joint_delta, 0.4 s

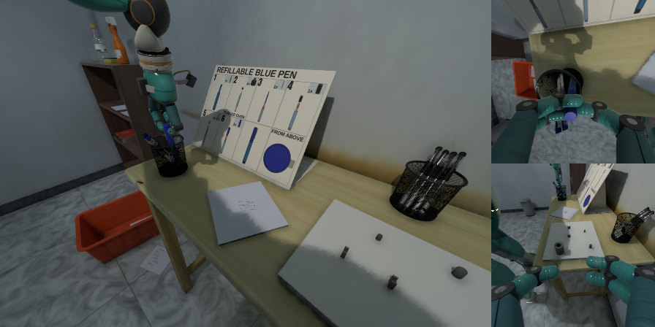R joints 111 73 -147 96 -156 -52 -50, 422 -235 159, 2 85 -53, 100 -2 0, 34, tips 0 -26 129, 12 25 131, -12 25 131. L joints 38 101 -46 116 80 -71 119, 352 490 130, 4 19 -98, -7 -98 -20, 0, tips 0 11 130, 12 4 128, -12 -14 131. Torso joints 473. Base. Head 43 32. Camera 173 61 297, 62 58 -52, 68 -73 0

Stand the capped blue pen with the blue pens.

R502501500501500500500499t500500500i500500500m500500500 L499499499499499502499507t500504500i500496500m500496500 E500500
